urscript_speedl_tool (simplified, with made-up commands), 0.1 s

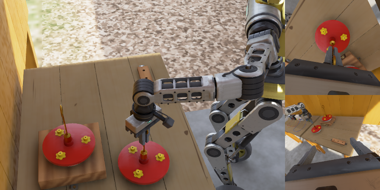R 211 666 1350, -60 47 -65, -72 4 69, 110. L 8 872 708, 1 100 0, -71 1 -70, 5. Base. Camera 1022, 0 69 72, 100 0 0

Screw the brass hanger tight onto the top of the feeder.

right: speedl(in_tool([0.000, 0.000, 0.000, 0.00, 0.00, 0.00]), a=5)
right: rq_move(0)
left: speedl(in_tool([0.004, -0.001, 0.008, 0.00, 0.00, 0.00]), a=5)
left: rq_move(254)
set_base([0.000, 0.000, 0.00])
